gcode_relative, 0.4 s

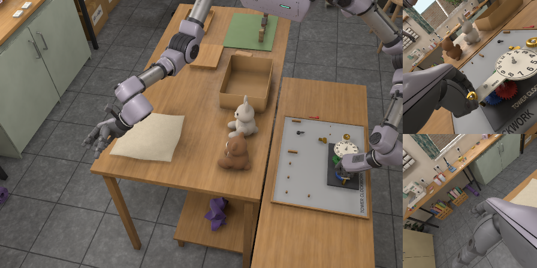R 775 -275 354, 87 -8 -49, -31 -86 -40, 96, tips 15 -12 123, 26 105 124, 5 106 125, -16 106 122, -40 102 103. L 228 437 90, 1 -4 -100, -20 98 -4, 16, tips 17 -31 124, 22 -63 125, 5 -61 125, -12 -42 56, -28 -40 51. Base. Camera 1211 526 1305, -53 -41 -74, -56 83 -6

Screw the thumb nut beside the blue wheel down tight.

T2 G91 G1 X-0.1 Y0.0 Z0.7 A0.0 B0.2 C-10.7 S1.6
T2 M100 (thumb) -2.4 -0.2 0.6
